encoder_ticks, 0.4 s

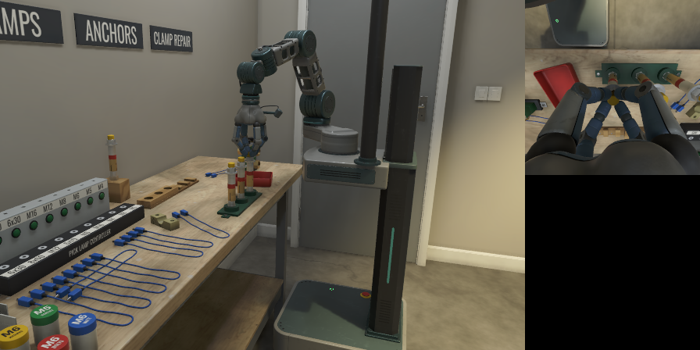R joints 46 -115 24 94 0 62 23, 324 262 163, 0 0 -100, 70 72 1, 15, tips 0 -16 157, 18 0 157, 0 18 157, -16 0 157. Torso joints 587. Base. Camera -162 1585 452, 30 -92 -26, -95 -32 1
2572,743,2318,3117,2049,2754,2306,15,0,-16,157,18,0,157,0,18,157,-16,0,157,587,0,0,2048

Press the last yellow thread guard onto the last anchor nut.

2572,745,2336,3125,2049,2733,2304,0,0,8,142,-17,0,133,0,-18,132,19,0,132,586,0,0,2048
